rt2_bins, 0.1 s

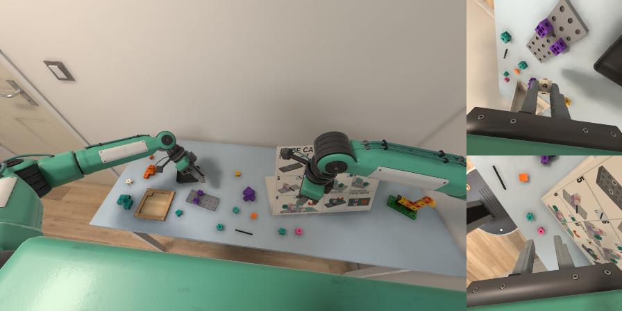R 391 -177 1004, 0 0 -100, 94 -34 0, 32. L 497 184 880, -25 -64 -73, 84 23 -49, 19. Base. Head 6 50. Camera 132 9 1487, 64 7 -77, 11 -99 0

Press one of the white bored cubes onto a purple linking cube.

0 128 128 128 128 128 128 181 123 130 126 122 108 113 255 128 128 128 128 128
